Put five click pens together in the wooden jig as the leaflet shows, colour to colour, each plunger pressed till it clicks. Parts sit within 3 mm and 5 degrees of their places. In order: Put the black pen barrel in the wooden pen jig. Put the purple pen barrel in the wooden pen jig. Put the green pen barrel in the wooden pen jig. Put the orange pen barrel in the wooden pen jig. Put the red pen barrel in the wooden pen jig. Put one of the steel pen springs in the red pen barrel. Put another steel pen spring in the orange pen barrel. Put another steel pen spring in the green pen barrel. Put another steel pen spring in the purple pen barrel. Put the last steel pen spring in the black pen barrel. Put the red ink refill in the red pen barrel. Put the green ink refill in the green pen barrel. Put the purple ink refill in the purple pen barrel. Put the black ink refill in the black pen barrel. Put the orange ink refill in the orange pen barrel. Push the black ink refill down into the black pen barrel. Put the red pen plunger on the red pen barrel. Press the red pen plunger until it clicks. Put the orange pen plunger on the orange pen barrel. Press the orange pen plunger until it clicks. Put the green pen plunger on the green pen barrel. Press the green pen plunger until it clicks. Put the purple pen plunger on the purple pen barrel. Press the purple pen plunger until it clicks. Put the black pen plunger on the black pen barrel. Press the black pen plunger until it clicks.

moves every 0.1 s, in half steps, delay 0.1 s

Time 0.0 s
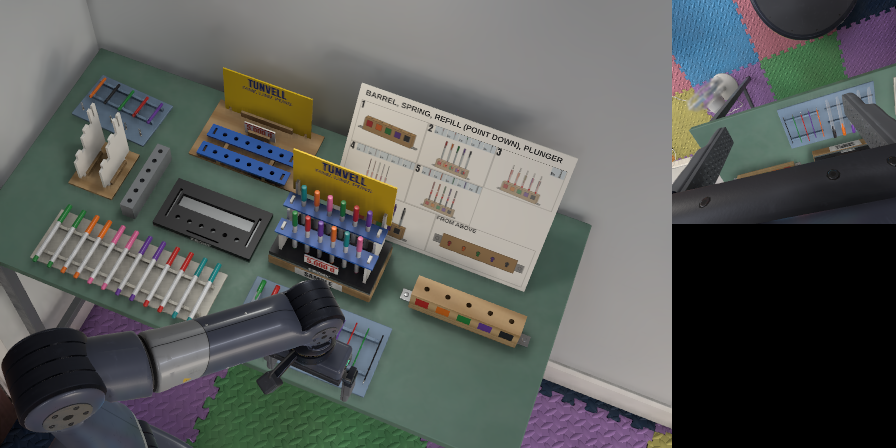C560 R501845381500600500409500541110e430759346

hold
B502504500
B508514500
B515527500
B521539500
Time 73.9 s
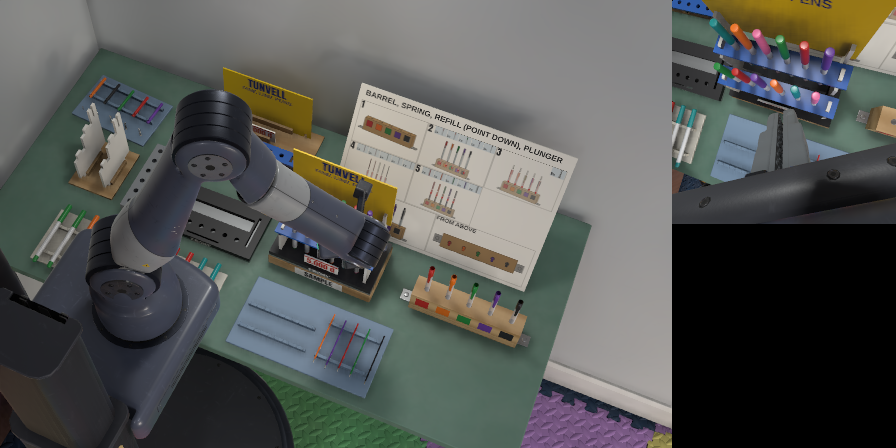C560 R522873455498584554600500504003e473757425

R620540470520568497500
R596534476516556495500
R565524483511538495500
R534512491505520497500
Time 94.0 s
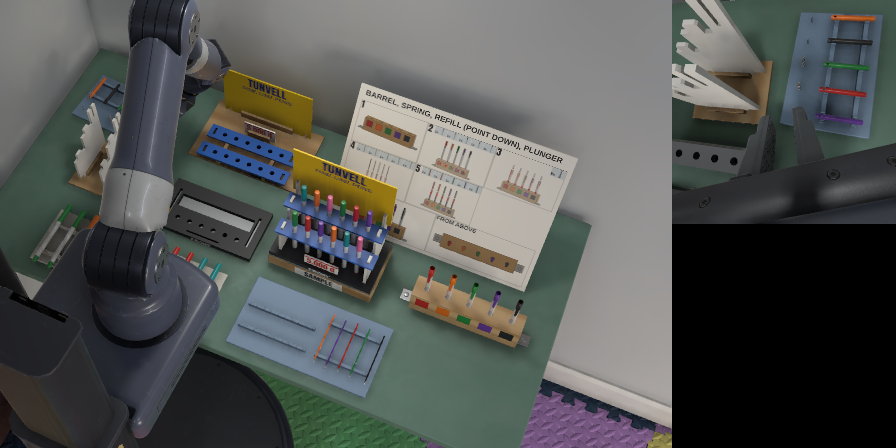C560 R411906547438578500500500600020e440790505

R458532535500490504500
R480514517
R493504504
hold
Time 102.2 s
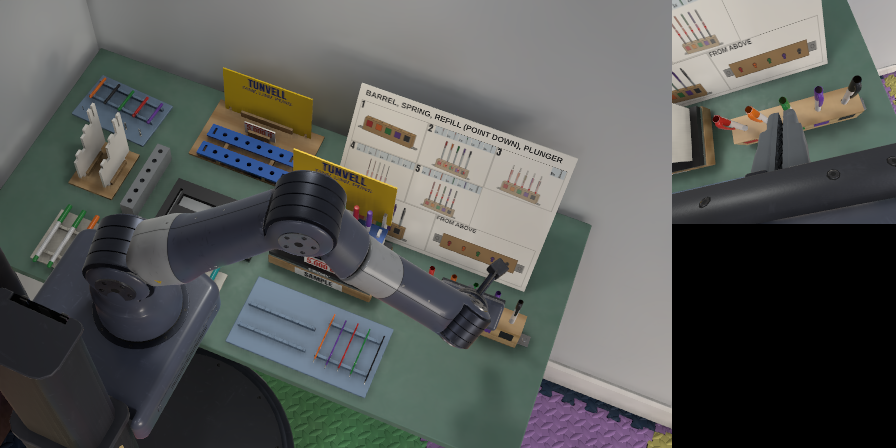C560 R574881438524576560593500462003e499779414

R508498524
R511500533
R513500537
R509504525
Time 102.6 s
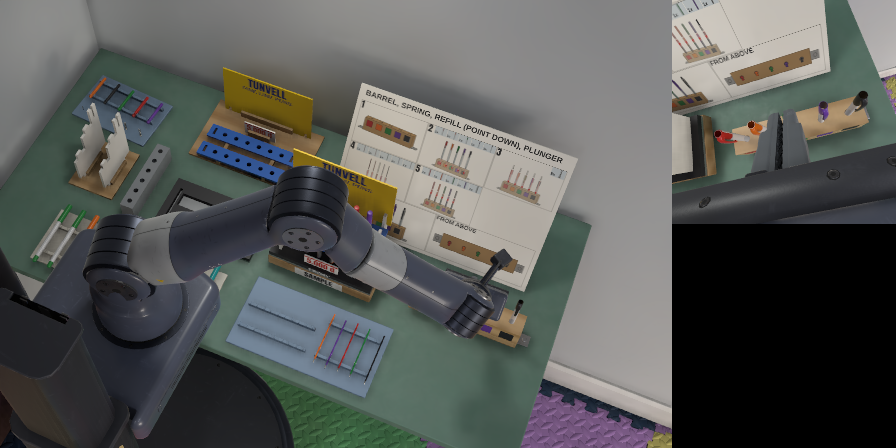C560 R576881444524576560593500462003e500780417

R503510512
R500512504
R498510501
R498506501
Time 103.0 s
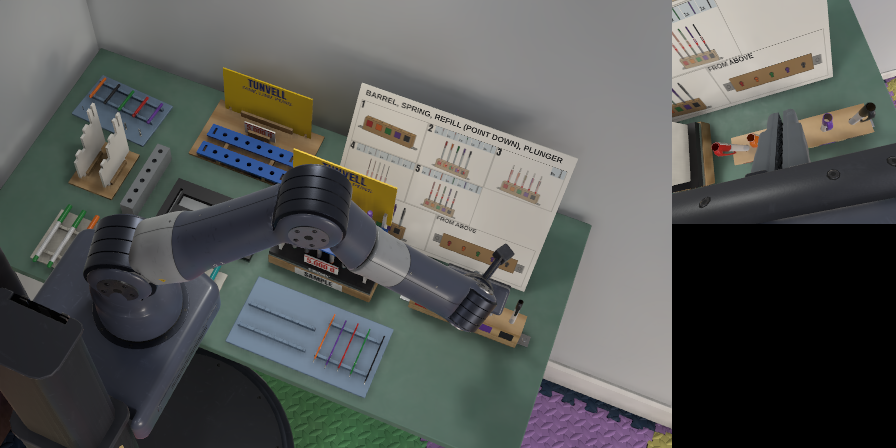C560 R577884446524576560593500462003e501781418

hold
hold
R497498499
hold
hold
hold
R497498499
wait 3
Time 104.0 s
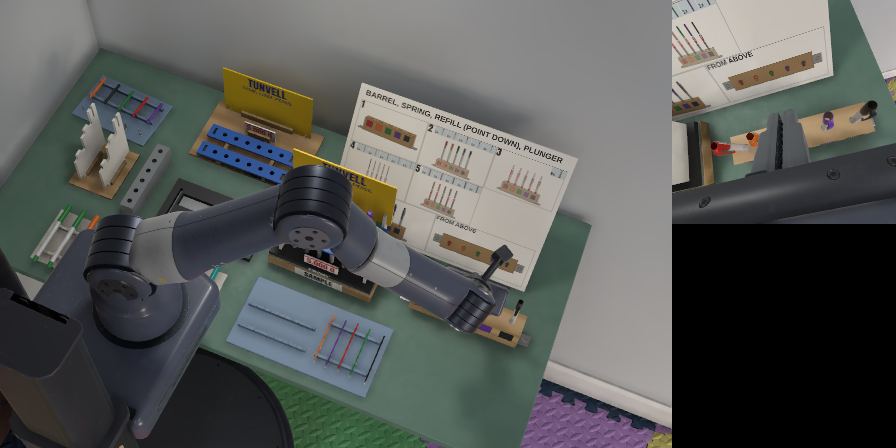C560 R577884445524576560593500462003e501781418

R498504501
R498510501500500500511
hold
hold
hold
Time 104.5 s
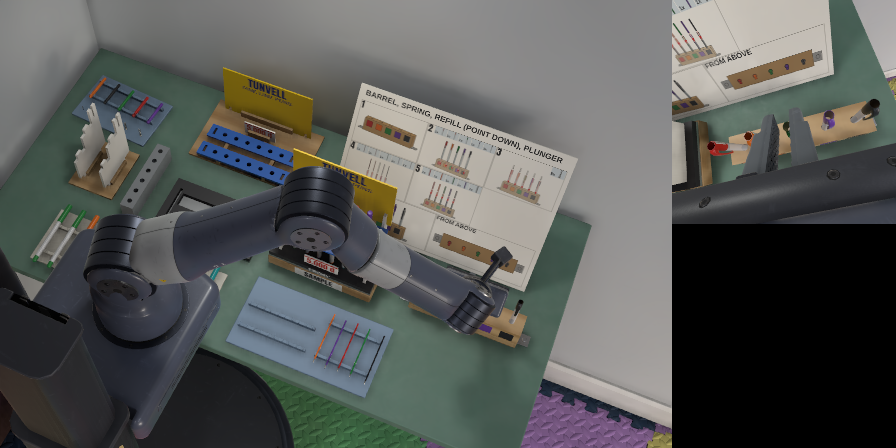C560 R577885445524576560593500462014e502782418

R498498497
R491492482
R479486466500500500506
R449478468500498500500
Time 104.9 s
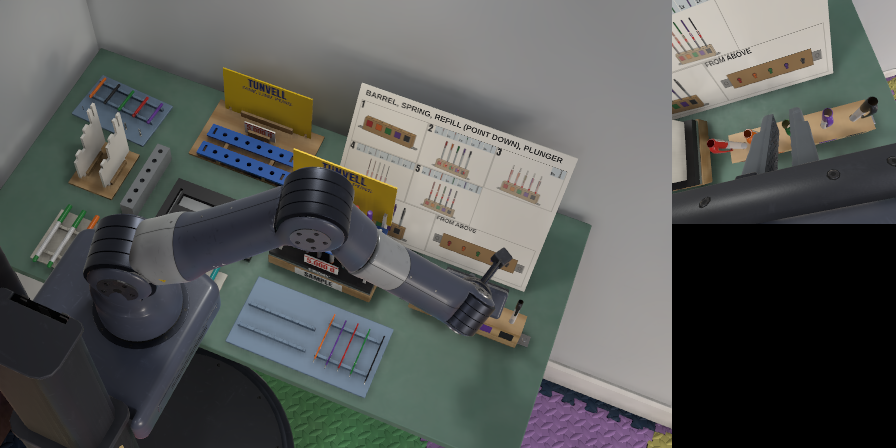C560 R575884443524576560593500462014e500781416

R420474481498494501500
R395474501498490501500
R379476518498486501500
R376480532497484499500
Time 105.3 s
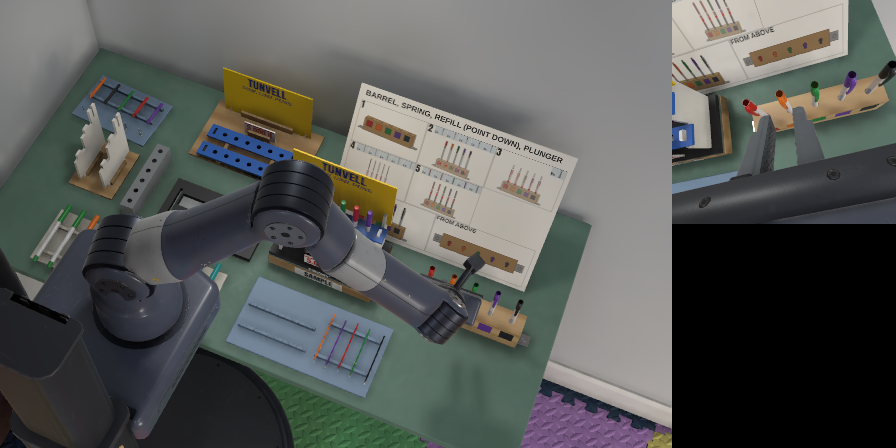C560 R557879440521577560594500467020e489769415

R379482540496482500500
R378484547497480502500
R381486550497476502500
R383486554495476503500
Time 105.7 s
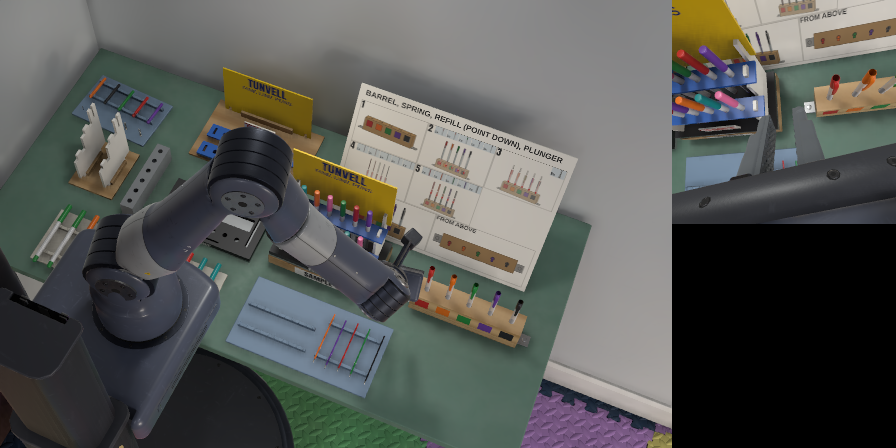C560 R531876449513578561598499480020e476759420

R383488558495476503500
R385490562494474501500
R390490558496474500500
R407492551496478500500
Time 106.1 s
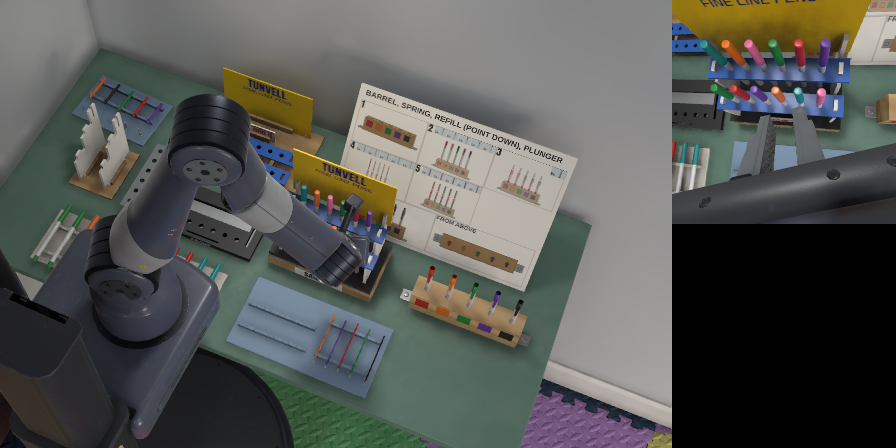C560 R506873461502581558600499498020e463752427

R423494543497480502500
R417496549497478502500
R408496557497476499500
R402500565497472499500
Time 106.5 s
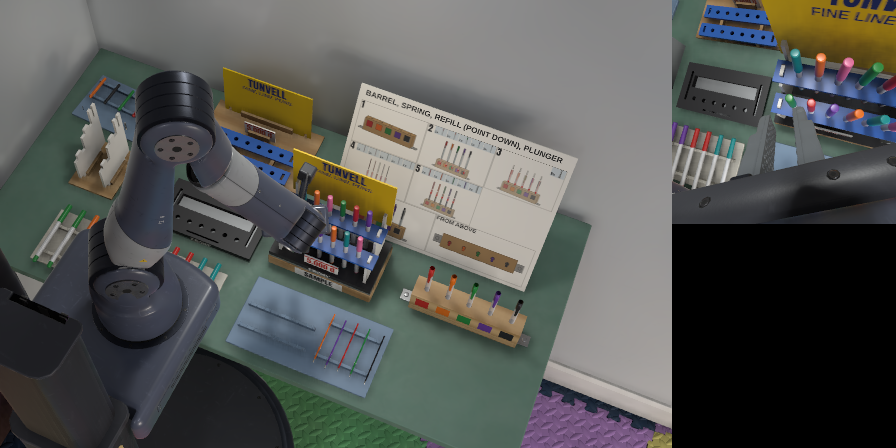C560 R485872473491583555599500516020e453749432

R398506570498468501500
R399514576500464500500
R402518577500462500500
R404524580501458502500
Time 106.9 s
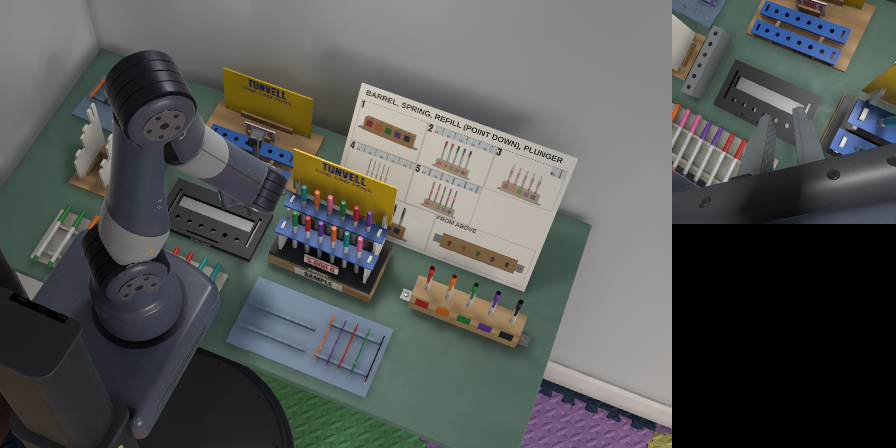C560 R465875487480584550593499538020e449749441

R408530583501456502500
R416536585504456502500
R417542587505454504500
R424546587505454504500
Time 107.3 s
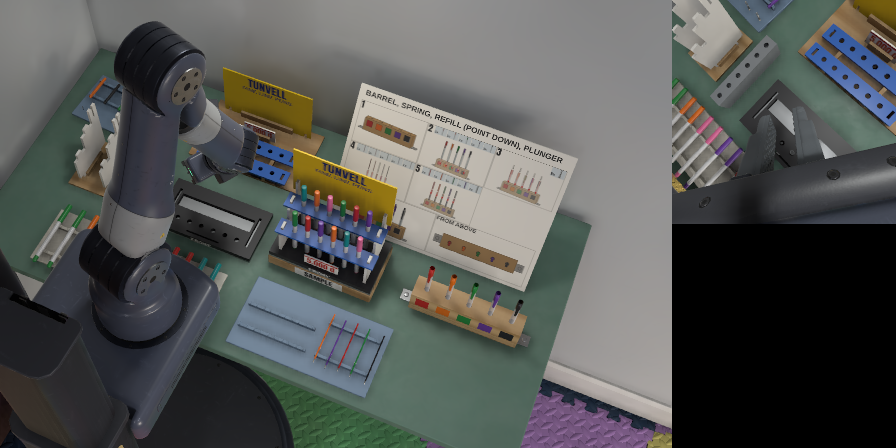C560 R446882505464584541575500566020e451755460

R429550586505452504500
R433554586504450507500
R435560589504448507500
R437560588504450507500
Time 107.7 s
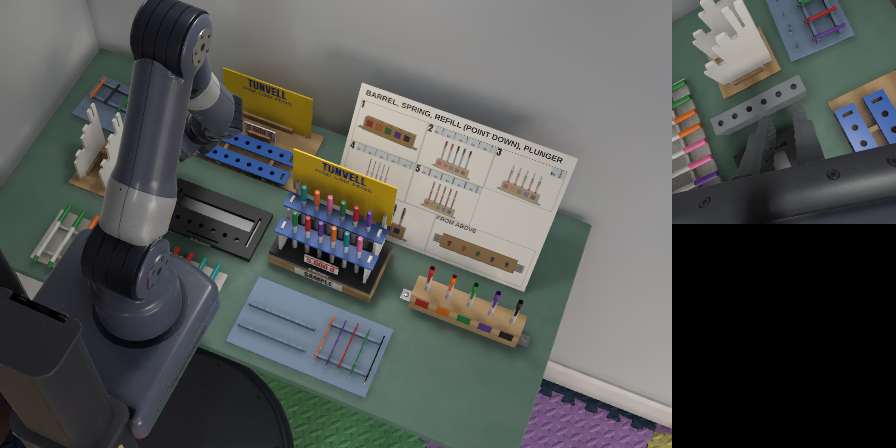C560 R430893524448581527546500589020e450768484

R438560586504450507500
R439560584503450508500
R443556580503452508500
R457542560501464506500
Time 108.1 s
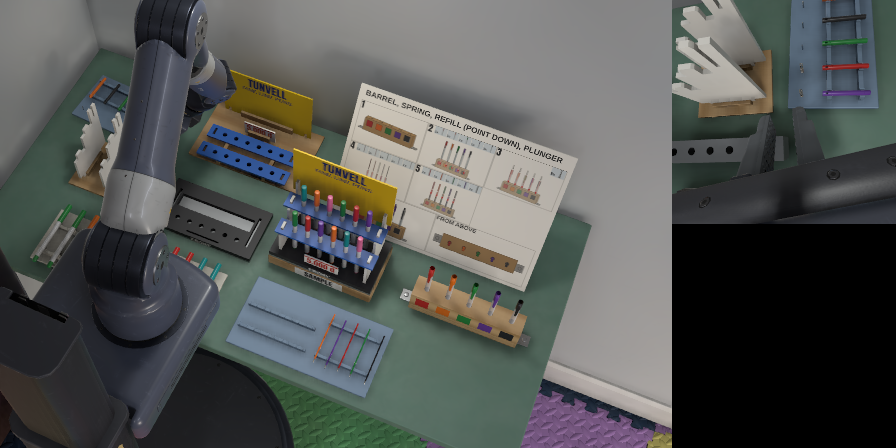C560 R417906542438578506510501599020e444788502

R471530541500476504500
R488514519501488502500
R496504505
hold
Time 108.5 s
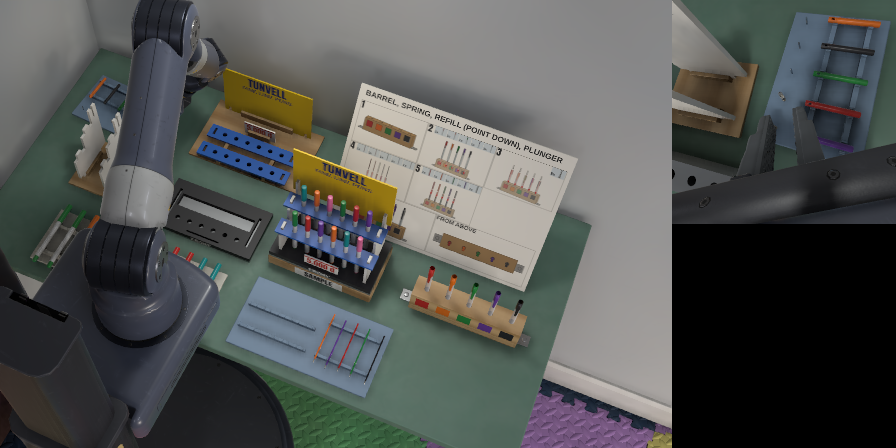C560 R411912550436577496494500600020e442796507

hold
hold
hold
R503498498
R505498497
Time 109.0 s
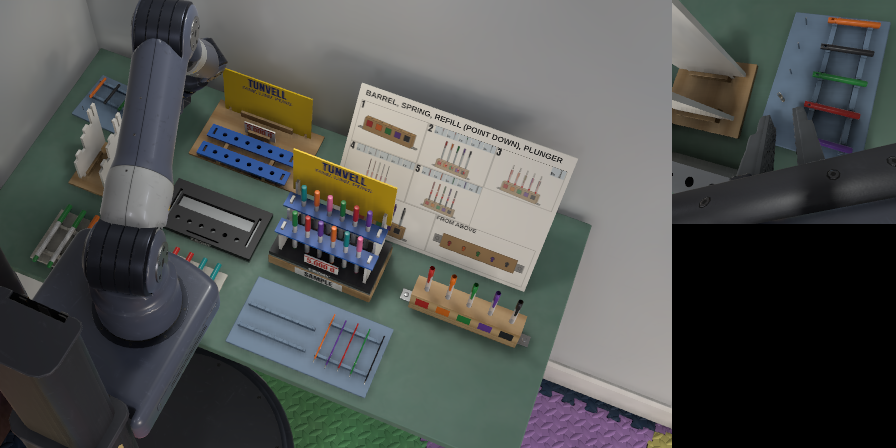C560 R411912550436577496494500600020e442796507

hold
hold
hold
R486506497
R472514496
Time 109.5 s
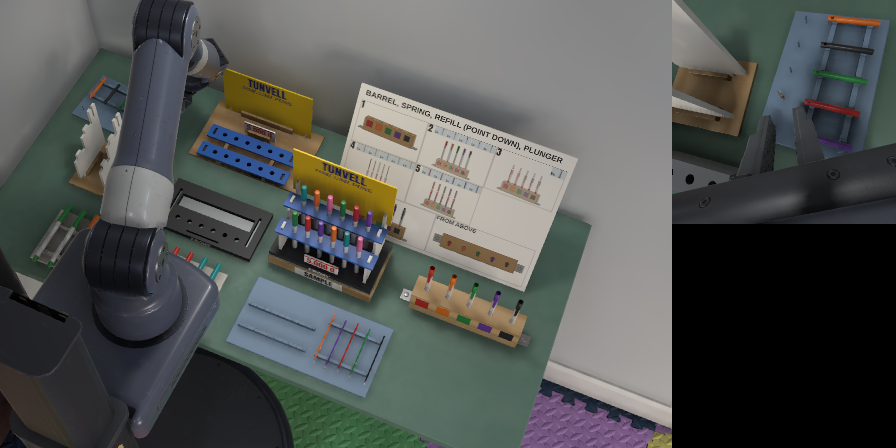C560 R411912550436577496494500600020e441796507

R465518496
R465516496
R472512496
R479508496
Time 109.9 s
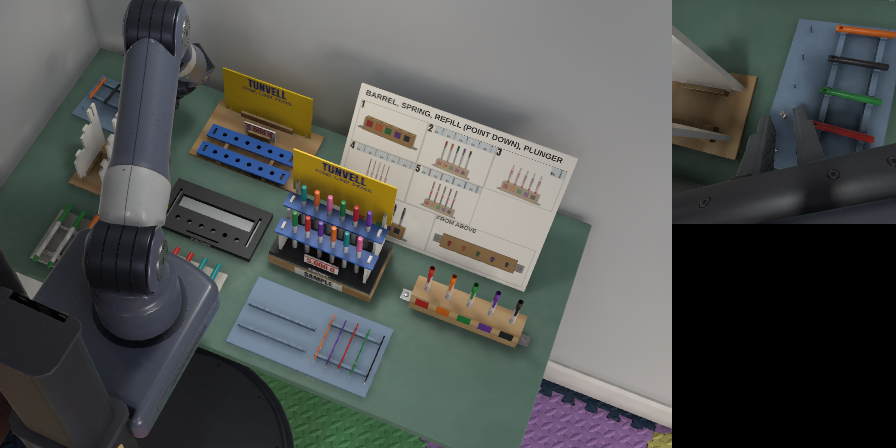C560 R403916549436577496494500600020e437798509

R489502497
hold
hold
R499498498
R496498498501500502480
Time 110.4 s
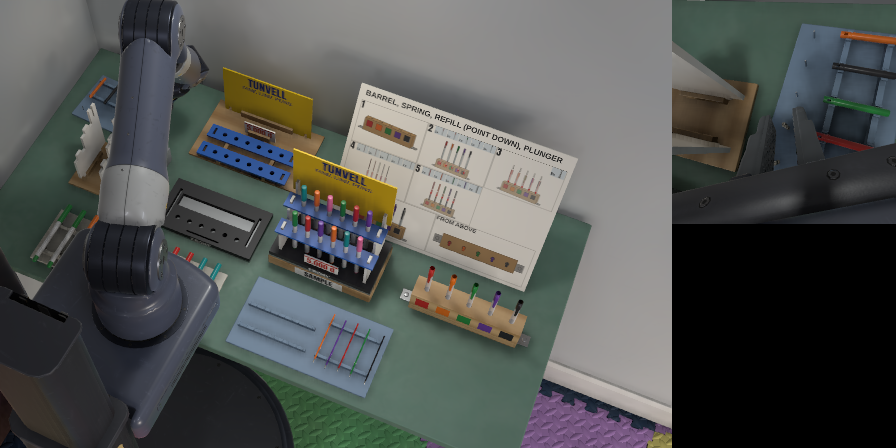C560 R401917549436577496494500600020e436799509

hold
hold
hold
hold
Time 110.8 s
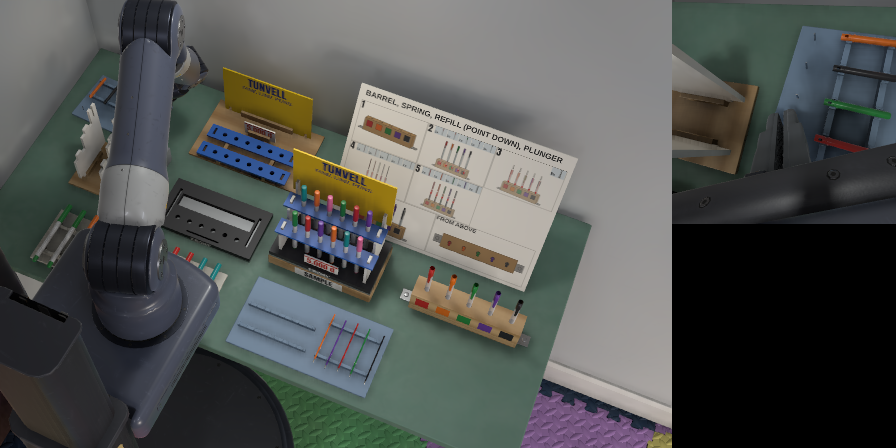C560 R401917549436576496494500600003e436799509

hold
R501480497
R505458497
R524444490501504497500
R547436478499510498500
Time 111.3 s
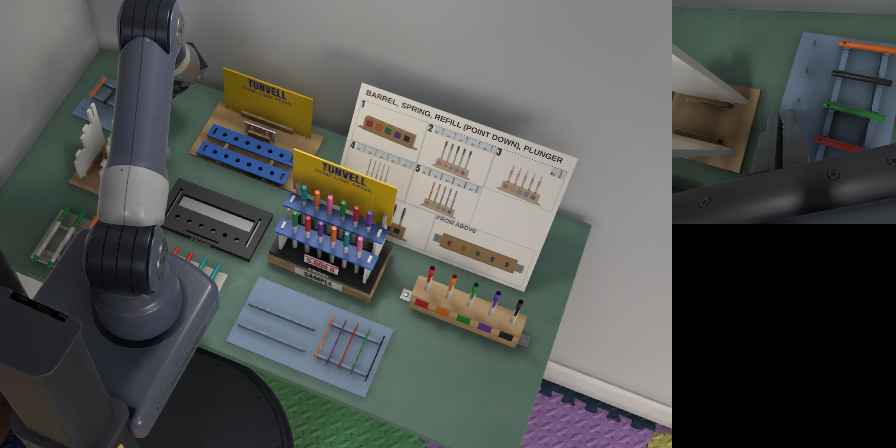C560 R402911549436577497495500600003e436792506

R570430469500516500500
R586428464500520500500
R595426460499522498500
R594428458499524498500
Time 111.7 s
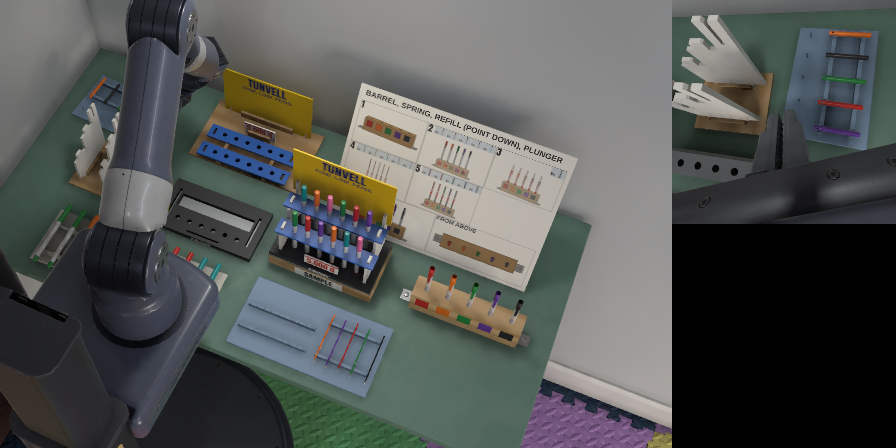C560 R418896542437577506508499600003e446777494

R596430457499526498500
R596434457499528498500
R600436457500532500500
R601438454500534500500
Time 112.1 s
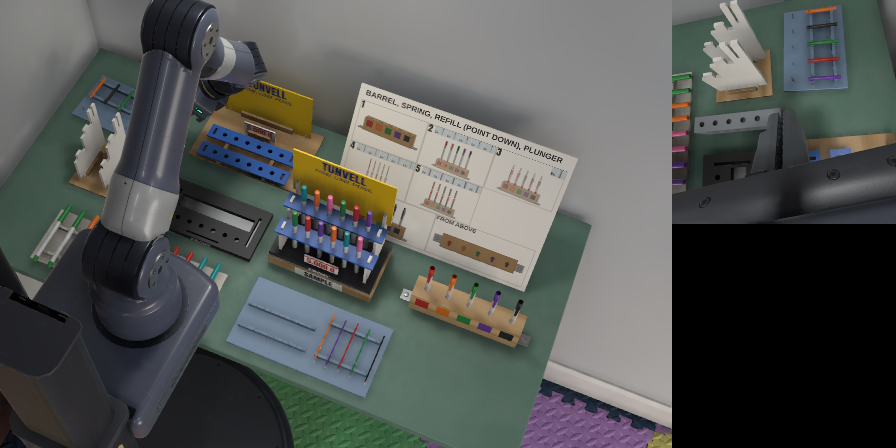C560 R439881534440578518529499596003e455765477

R603440453500536500500
R603442453500538500500
R602446451498540501500
R603444450499542503500
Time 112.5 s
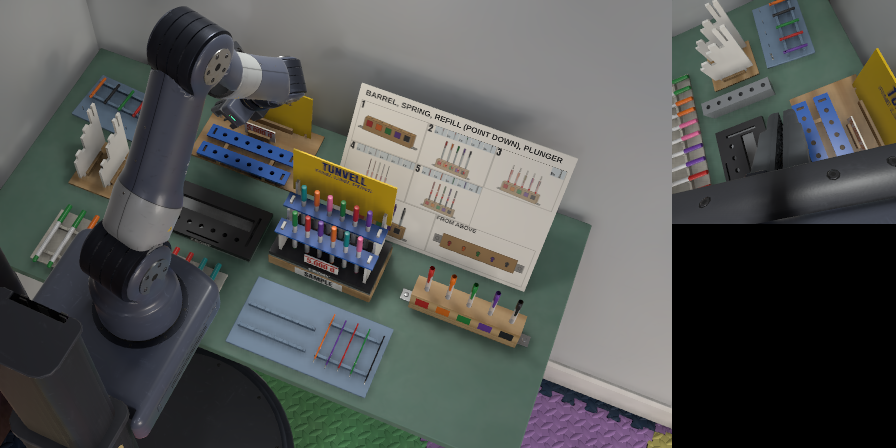C560 R461869524447577535554499584003e459757460

R602446451501542502500
R603450453500542500500
R593456457500538500500
R582462461500534500500
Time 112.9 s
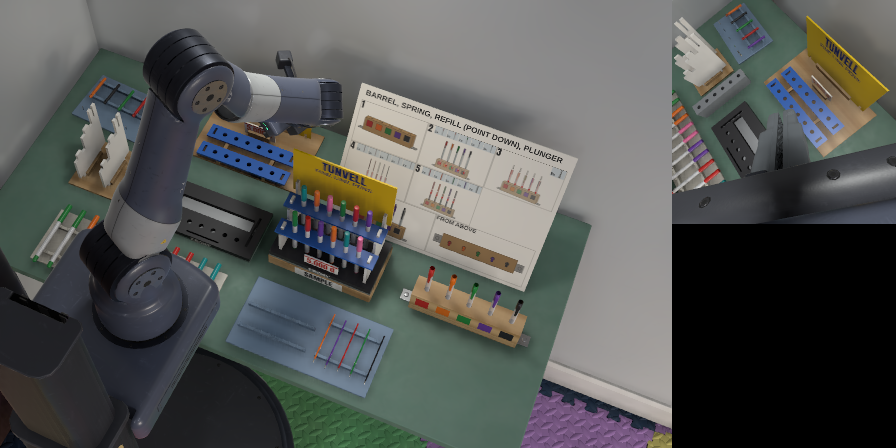C560 R483857513460577550578500563003e459753447

R579464461500534500500
R584464457500536500500
R598462449503540501500
R605466442503544501500
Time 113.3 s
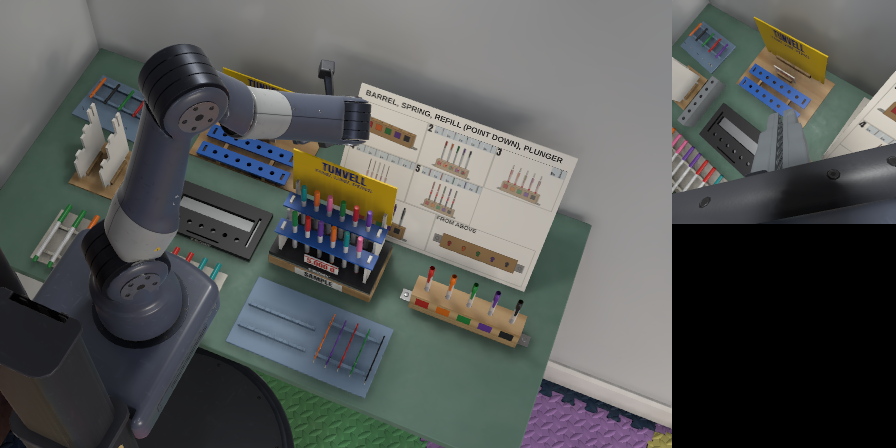C560 R501849504474576559591500540003e459751440

R609472437500544500500
R611478432500542500500
R607490429502540499500
R605500426501538497500
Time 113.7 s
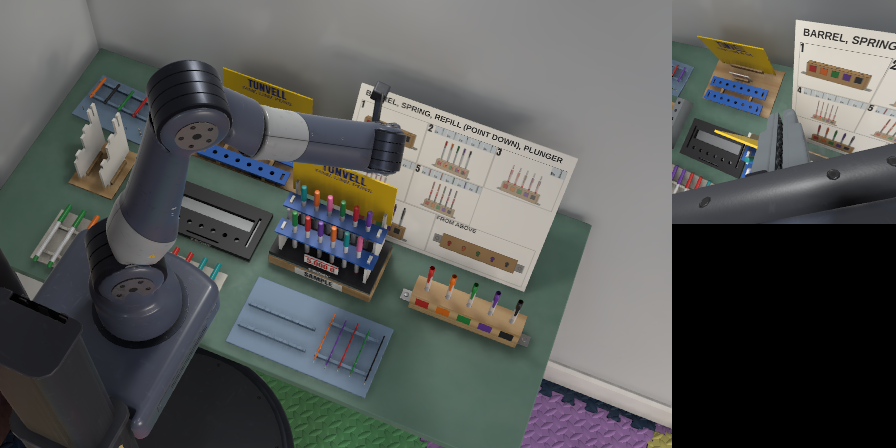C560 R525844490493575566599500510003e463752434

R602512421499534498500
R598526418500532500500
R589540419500528500500
R581552417497522499500
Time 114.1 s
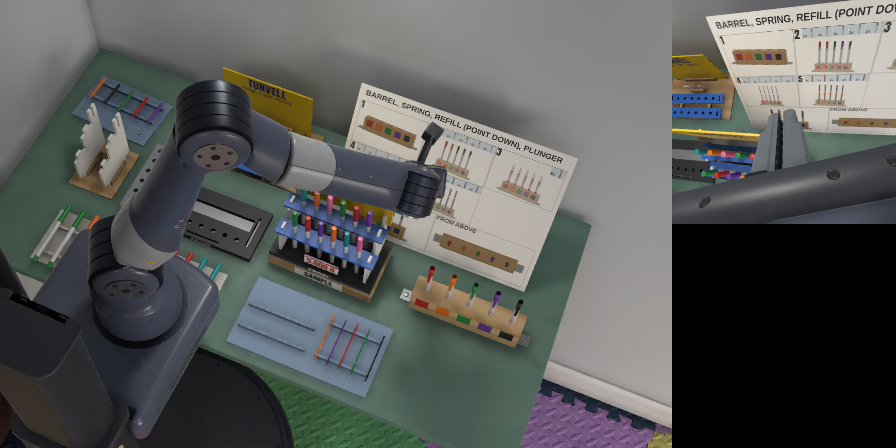C560 R547847473510575566599501485003e473757429

R573562417497518499500
R567572419497516499500
R562574422499512498500
R562578422499512498500
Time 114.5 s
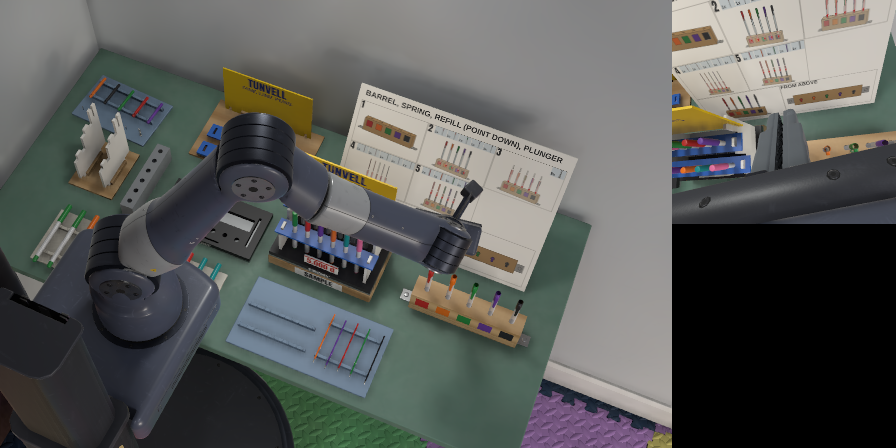C560 R564863452519576563596500471003e488767421

R562576422498512501500
R556570428498512501500
R543558440497510499500
R530538461499506498500
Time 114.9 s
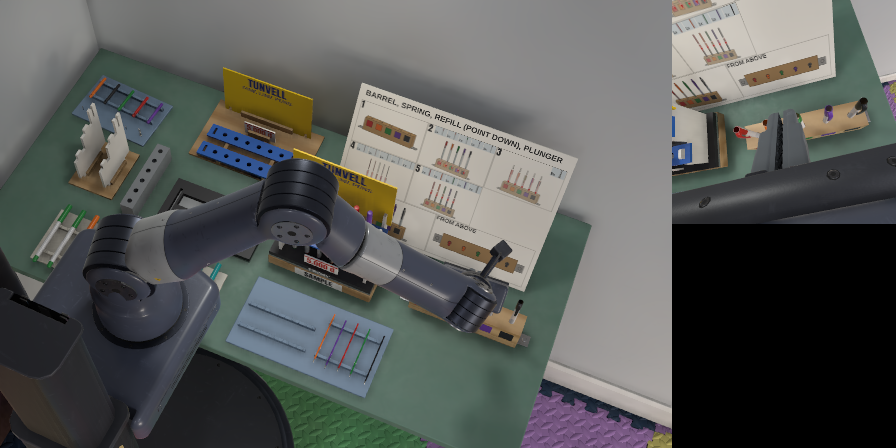C560 R576877438523576561593501464003e499780414

R515518482
R502504496
hold
hold
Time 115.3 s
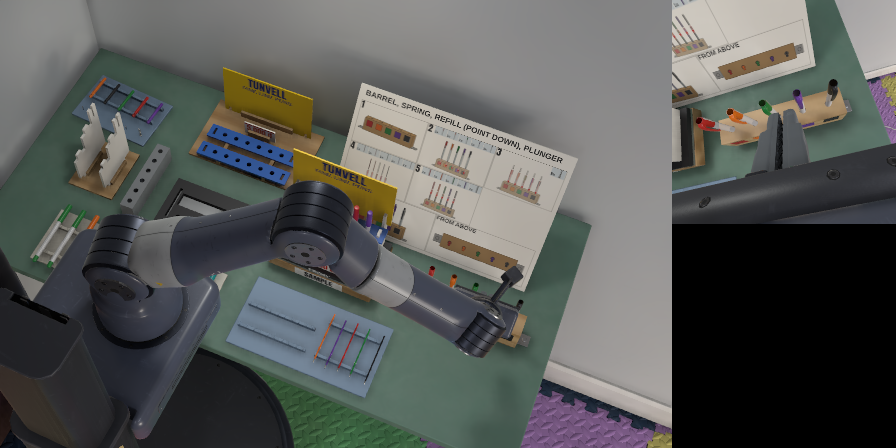C560 R579880434524576560593500462003e501782412

hold
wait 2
R497498502
R495500503
hold
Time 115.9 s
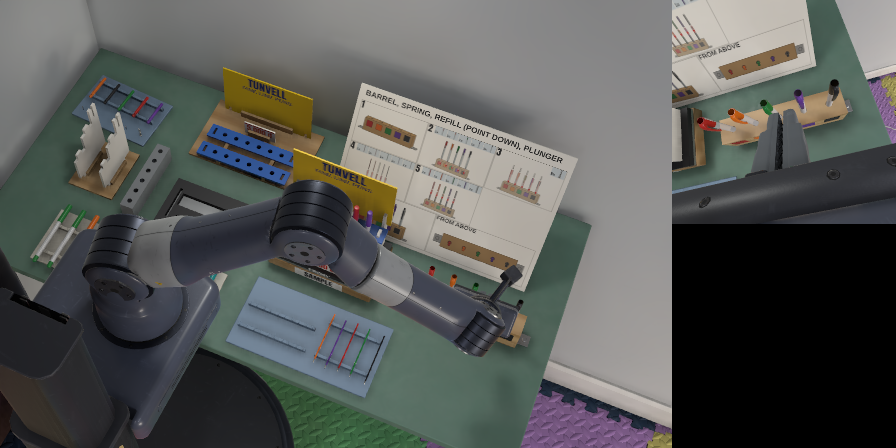C560 R578881435524576560593500462003e501782412

R498498501
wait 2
R508500509
R519500519
R527500528
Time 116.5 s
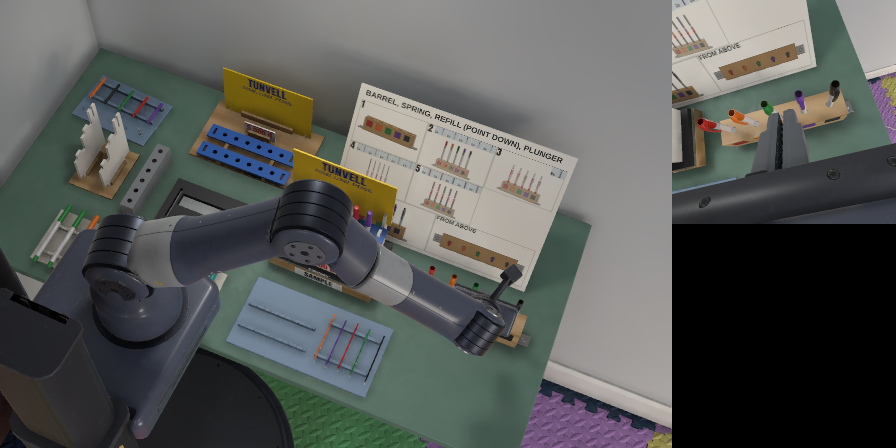C560 R580881436524576560593500463003e502783413

R533500531499502498500
R527504525
R517510516
R507512507500500500500
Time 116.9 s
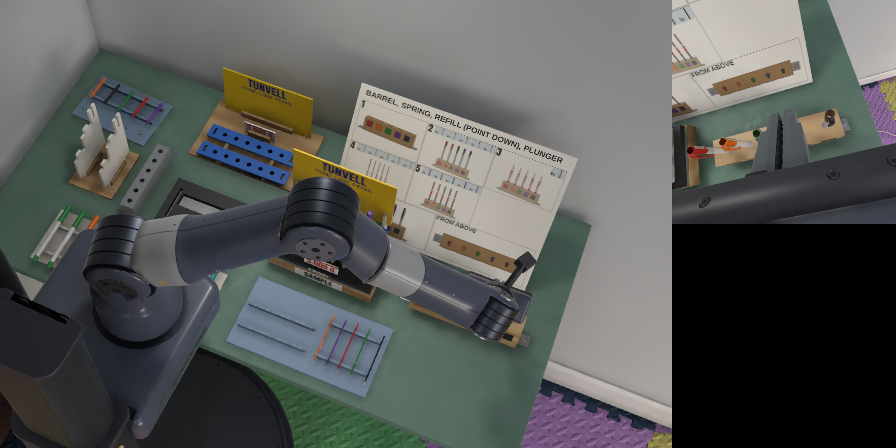C560 R586882442525576559592500462003e505787416

R501512502
R498508501
hold
hold
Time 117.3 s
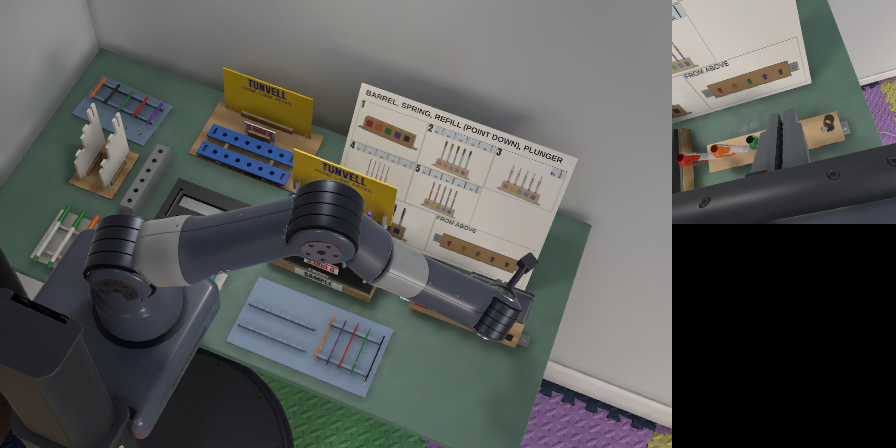C560 R587884442525576560592500462003e506788416

R497504499
R497510499500500500511
hold
hold
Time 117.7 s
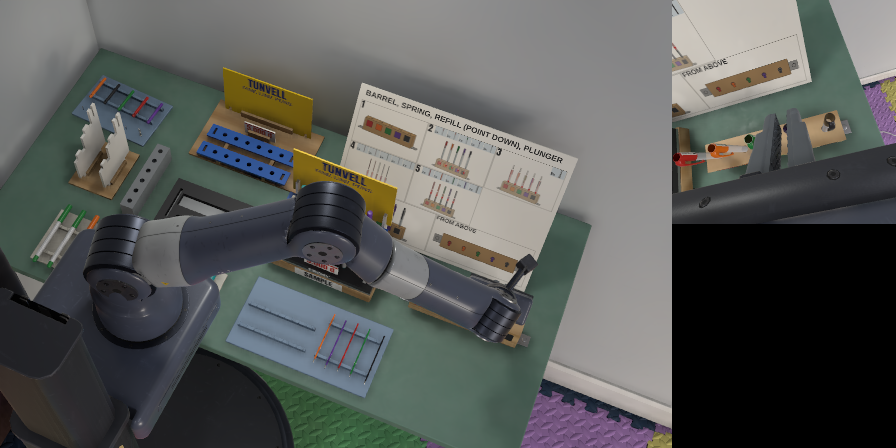C560 R587885442525576560592500462014e506789416

hold
R496498498
R488492481
R478482464500500500506
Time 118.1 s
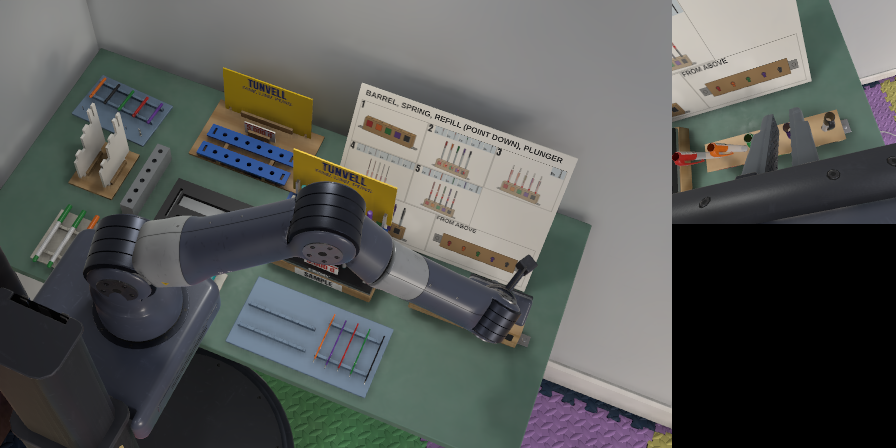C560 R586885440525577560592500462014e506788415

R454464467500496500500
R425450481498492501500
R406438500498490501500
R395432516498488501500
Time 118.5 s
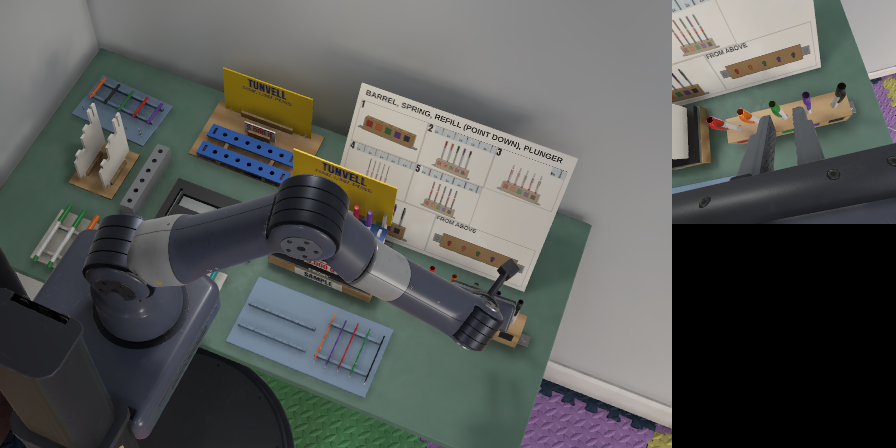C560 R572875436522577560594500466020e496776413

R390432528498484501500
R390436535498480501500
R389440545500476500500
R387444553501470502500
